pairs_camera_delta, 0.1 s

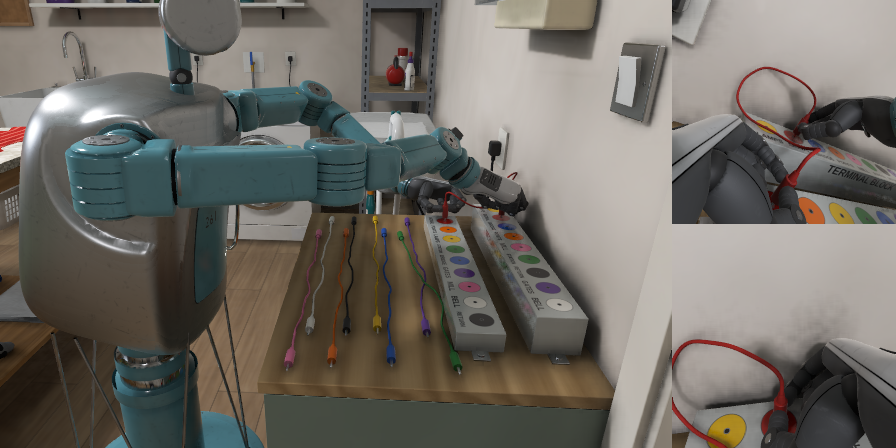R 348 -26 1036, 33 52 79, 85 20 -49, 1, tips 18 34 107, 18 57 108, 7 45 63. L 243 -24 1089, 3 63 -77, -100 4 -1, 1, tips 18 -34 106, 18 -56 108, 6 -45 63. Base. Camera 436, 0 -93 -37

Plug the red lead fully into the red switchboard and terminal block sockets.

R: position x=+1 y=+6 z=+4 rotation rx=+0.0 ry=-0.1 rz=+0.1 grip=-1 thumb thumb_x=+3 thumb_y=+25 thumb_z=-16 index index_x=+6 index_y=-23 index_z=-18 middle middle_x=+0 middle_y=+0 middle_z=+0 | L: position x=+0 y=+7 z=+4 rotation rx=+0.2 ry=-0.2 rz=+0.3 grip=-1 thumb thumb_x=+3 thumb_y=-23 thumb_z=-15 index index_x=+5 index_y=+22 index_z=-17 middle middle_x=+0 middle_y=+0 middle_z=+0 | base forward=+0 left=+0 turn_left=+0.0
